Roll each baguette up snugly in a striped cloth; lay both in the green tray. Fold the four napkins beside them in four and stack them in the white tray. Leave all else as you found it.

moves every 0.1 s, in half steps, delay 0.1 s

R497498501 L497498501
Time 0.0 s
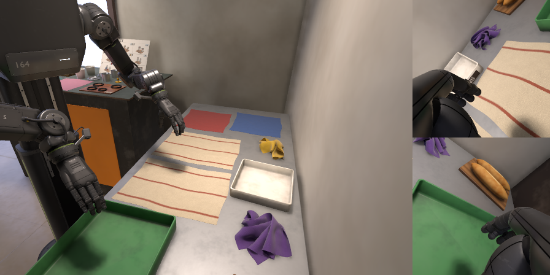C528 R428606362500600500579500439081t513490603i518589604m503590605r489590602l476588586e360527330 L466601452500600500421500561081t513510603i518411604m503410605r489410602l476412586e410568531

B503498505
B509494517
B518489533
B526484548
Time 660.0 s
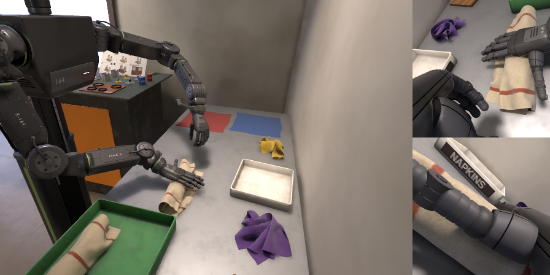C528 R482648421532594491591467476081t602501526i525621581m504629586r485620584l468604571e389594385 L490617459475596507452481586032t513483604i518439605m503438605r490438602l477436592e455543536

hold
hold
hold
R498496499
R498492499
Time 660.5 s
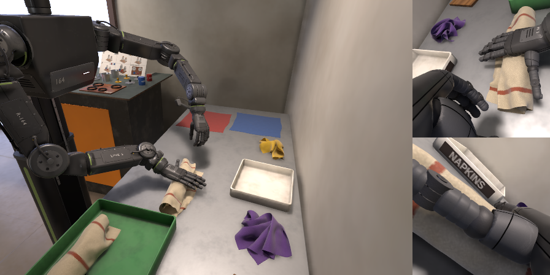C528 R484648421531595491591467476081t602501526i525621581m504629586r485620584l468604571e390593385 L490617459475596507452481586032t513483604i518439605m503438605r490438602l477436592e455543536

R496484500
R490476501
R477472503
R465474507
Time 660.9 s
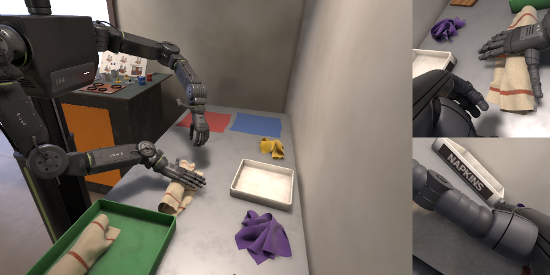C528 R483646421532594491591467476081t602501526i525621581m504629586r485620584l468604571e390594384 L490617459475596507452481586032t513483604i518439605m503438605r490438602l477436592e455543536

R454478510
R448482513e470506487
R446486512
R448486513
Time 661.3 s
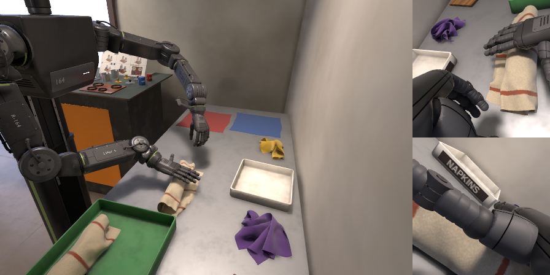C528 R477642422532594491591467476081t602501526i525621581m504629586r485620584l468604571e385595382 L490617459475596507452481586032t513483604i518439605m503438605r490438602l477436592e455543536

R457490510
R470492508
R482496503
hold
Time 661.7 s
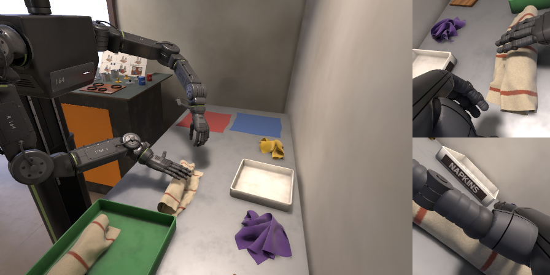C528 R470640424532594491591467476081t602501526i525621581m504629586r485620584l468604571e380596381 L490617459475596507452481586032t513483604i518439605m503438605r490438602l477436592e455543536

hold
hold
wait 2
R498504499
R498512499
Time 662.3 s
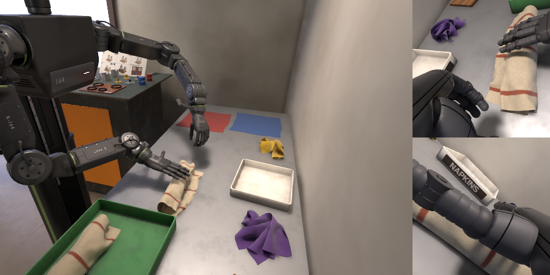C528 R469640424532594491591467476081t602501526i525621581m504629586r485620584l468604571e379596380 L490617459475596507452481586032t513483604i518439605m503438605r490438602l477436592e455543536

R497518501
R497520501
R498518499
R498512499
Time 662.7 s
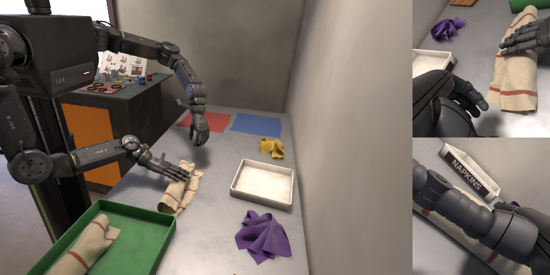C528 R469643424532594491591467476081t602501526i525621581m504629586r485620584l468604571e379596381 L490617459475596507452481586032t513483604i518439605m503438605r490438602l477436592e455543536

R498506499
hold
hold
R498504499
R497506501
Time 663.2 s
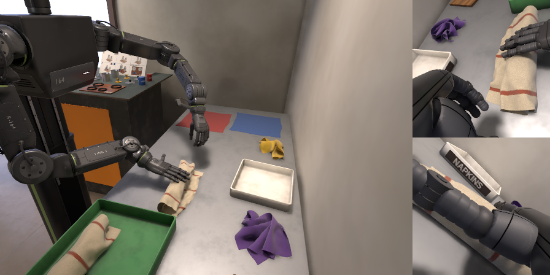C528 R469644424532594491591467476081t602501526i525621581m504629586r485621583l468604571e379596382 L490617459475596507452481586032t513483604i518439605m503438605r490438602l477436592e455543536

hold
R496504500i501499501
hold
hold
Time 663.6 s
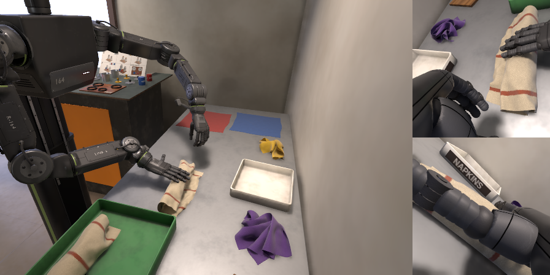C528 R469644425532594491591466476081t602501526i525621581m504629586r485621582l467605570e379596382 L490617459475596507452481586032t513483604i518439605m503438605r490438602l477436592e455543536

R505504496
R513506494i500499501
R520508493
R523508493
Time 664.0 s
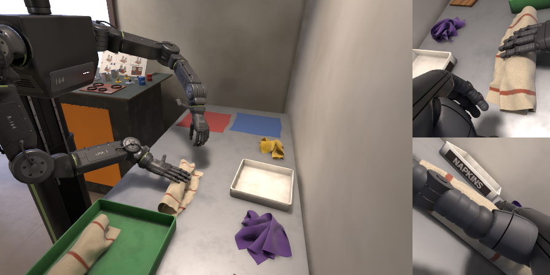C528 R470644424532594491591466476081t602501526i525621581m504629586r485621582l468605569e380596382 L490617459475596507452481586032t513483604i518439605m503438605r490438602l477436592e455543536

R523506493
R521502492
R515502495
R506500497
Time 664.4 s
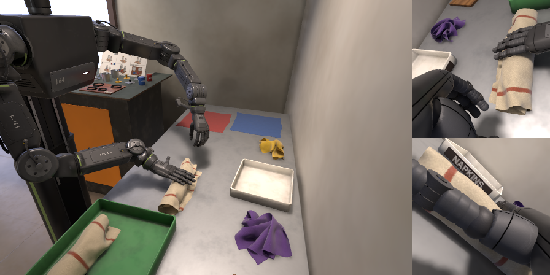C528 R474646423532594491591467476081t602501526i525620581m504629586r485620584l468604570e382596383 L490617459475596507452481586032t513483604i518439605m503438605r490438602l477436592e455543536

R501500498
hold
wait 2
R506504497
R512506495e519494500
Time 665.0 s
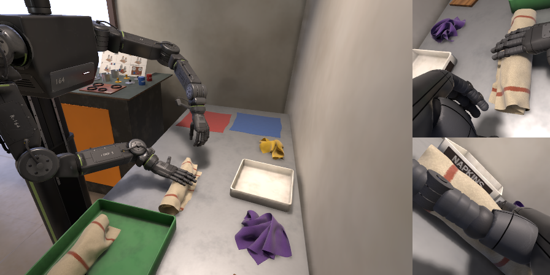C528 R475646423532594491591467476081t602501526i525620581m504629586r485620584l468604570e383595383 L490617459475596507452481586032t513483604i518439605m503438605r490438602l477436592e455543536

R518508492
R521506492
R523506493
R521508492
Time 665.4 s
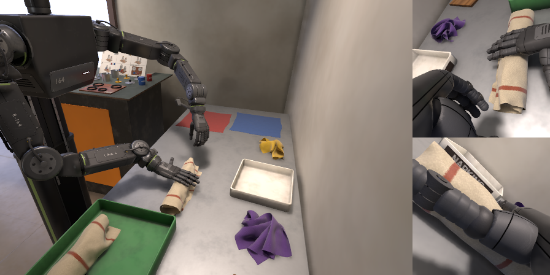C528 R478646422532594491591467476081t602501526i525621581m504629586r485620583l468604570e386594383 L490617459475597507452481586032t513483604i518439605m503438605r490438602l477436592e455543536

R515506495
hold
hold
R499506497
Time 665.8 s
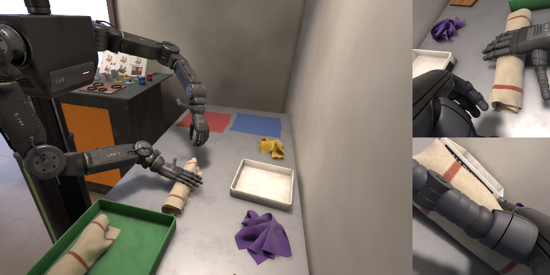C528 R481646421532594491591466476081t602501526i525621581m504629586r485620583l468604570e388594384 L490617459475597507452481586032t513483604i518439605m503438605r490438602l477436592e455543536

hold
hold
R506506497
R515506495
R521508492
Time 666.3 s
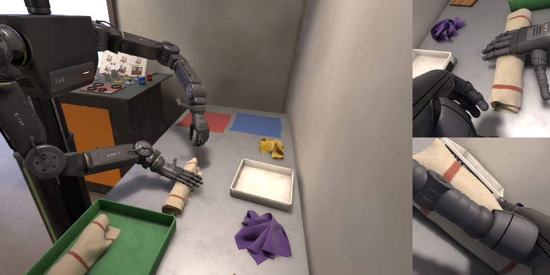C528 R481646421532594491591466476081t602501526i525621581m504629586r485620583l468604570e388594384 L490617459475597507452481586032t513483604i518439605m503438605r490438602l477436592e455543536

R521508492
R521510492
R521510492
R516510493
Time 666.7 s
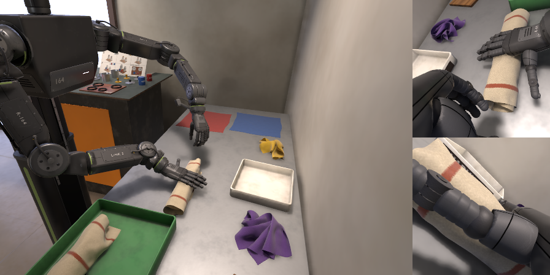C528 R485647420532594491591466476081t602501526i525621581m504629586r485620583l468604570e391593385 L490617459475597507452481586032t513483604i518439605m503438605r490438602l477436592e456543536

hold
hold
hold
hold
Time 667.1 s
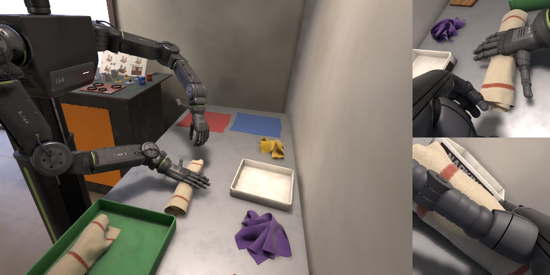C528 R487647420532594491591467476081t602501526i525620581m504629586r485620584l468604570e393592386 L490617459475597507452481586032t513483604i518439605m503438605r490438602l477436592e456543536

R497508498
R499506497
R499502497
R499498497
R499490497
R497480498502500501500
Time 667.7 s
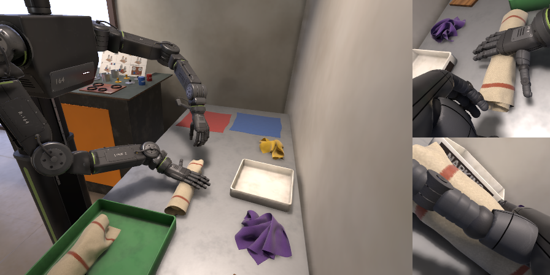C528 R487646420532594491591467476081t602501526i525620581m504629586r485620584l468604571e393592385 L490617459475596507452481586032t513483604i518439605m503438605r490438602l477436592e456543536

R496462500502500504500
R493448500504500509500
R489432498505500515500e512488475
R487418499505500519500e517486471
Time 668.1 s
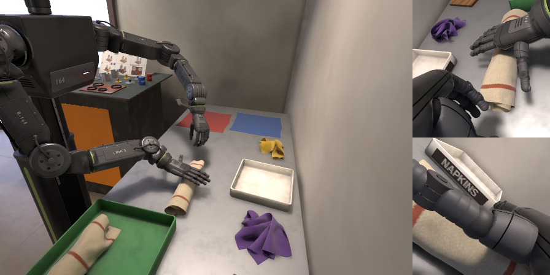C528 R487640420528596492592470475081t602501526i525620581m504629586r485620584l468604571e392592384 L490617459475596507452481586032t513483604i518439605m503438605r490438602l477436592e455543536

R484406500506500525500
R483402502507500527500
R483406502506500525500
R487416506506498522500e507504535
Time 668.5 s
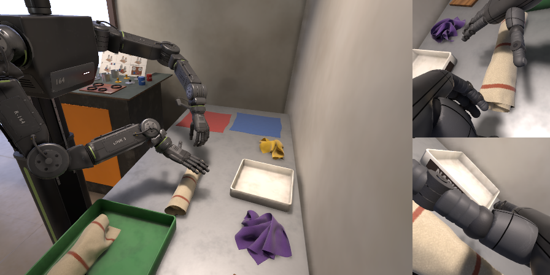C528 R484625420516599496595484474081t602501526i525620581m504629586r485620584l468604571e395590379 L490617459475596507452481586032t513483604i518439605m503438605r490438602l477436592e455543536

R495428513505496515500e476530604
R492454502503500511500e450542656
R488482493499502509500e453532635
Re471516580
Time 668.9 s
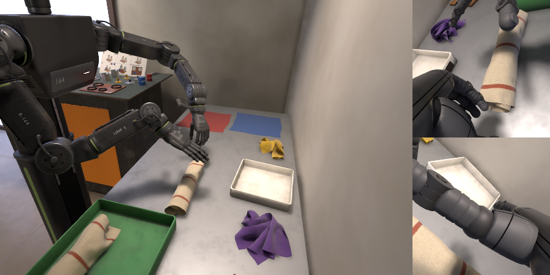C528 R483614421507600500597493475081t602501526i525620581m504629586r485620584l468604571e393593391 L490617459475596507452481586032t513483604i518439605m503438605r490438602l477436592e455543536

hold
hold
hold
hold
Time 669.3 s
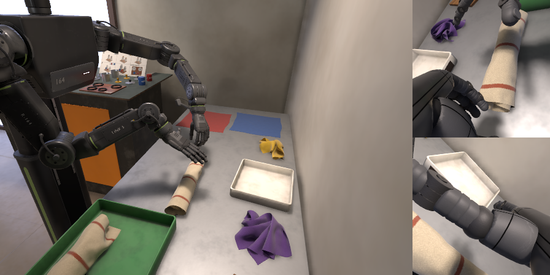C528 R482615420505600498597495475081t602501526i525620581m504629586r485620584l468604571e389595401 L490617459475596507452481586032t513483604i518439605m503438605r490438602l477436592e456543536

Rt492491527i495480518m500467518r504476516l508486514
Rt475485550i493470522m500462519r504471518l508485514
Rt451486561m500472512l506489510
Rt429496549m500488503r501490504l502497503
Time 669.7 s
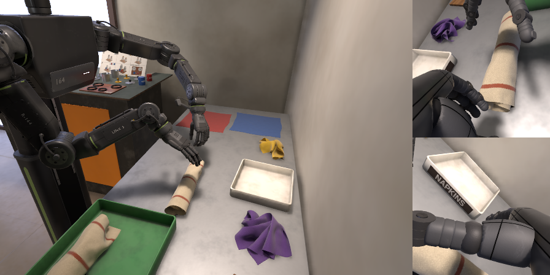C528 R482615420505600498597494475081t587488565i519597601m504596604r489596600l475591583e389595401 L490617459475596507452481586032t513483604i518439605m503438605r490438602l477436592e455543536

Rt439503528i499497501l501498502
hold
hold
Rt492502500
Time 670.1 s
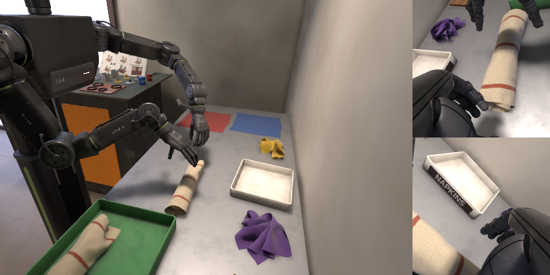C528 R482615420505600498597494475081t519488603i517586605m504590605r489591602l476588585e389595401 L490617459475596507452481586032t513483604i518439605m503438605r490438602l477436592e455543536

Rt495501500
R499502497
R503510495e507496488
R510522492502500501500e513494478
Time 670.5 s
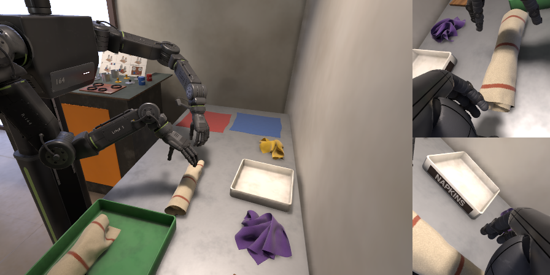C528 R482615420505600498597495475081t513489603i517586605m504590605r489591602l476588586e389595401 L490617459475596507452481586032t513483604i518439605m503438605r490438602l477436592e455543536

R518536490e518492473
R522546487503500502500e517494480
R523552485e514494488
R516554489e510496494
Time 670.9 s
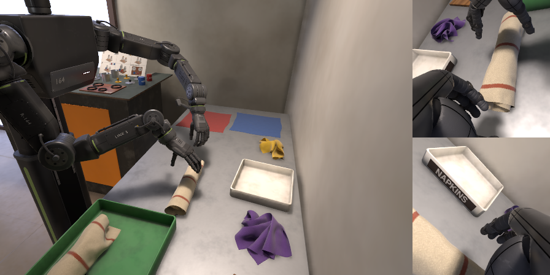C528 R485621419504600499597496474081t513489603i517586605m504590605r489591602l476588586e391594398 L490617459475596507452481586032t513483604i518439605m503438605r490438602l477436592e455543536

R510552492
R503548495500502500500
R499546497
R498544499e503500495
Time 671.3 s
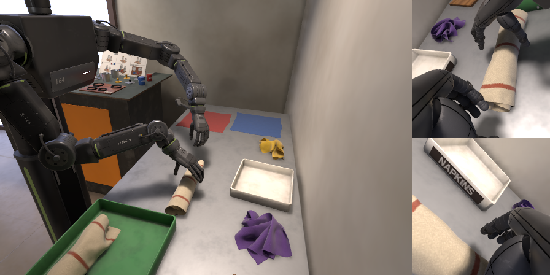C528 R487630418503600499596496474081t513489603i517587605m504590605r489591602l476588586e392594397 L490617459475596507452481586032t513483604i518439605m503438605r490438602l477436592e455543536

R498544499e507498483
R498538499e509496480
R498530496
R498518499
